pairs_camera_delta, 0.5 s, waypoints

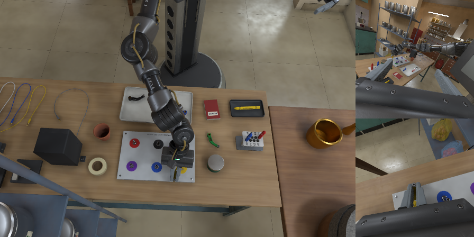R -11 217 929, -11 85 51, -99 -13 -1, 8. L 459 -427 891, -85 48 -20, -52 -82 23, 110. Camera 987, 4 -44 -90

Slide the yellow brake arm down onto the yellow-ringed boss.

R: position x=+0 y=+1 z=+6 grip=-8 | L: position x=+0 y=+0 z=-1
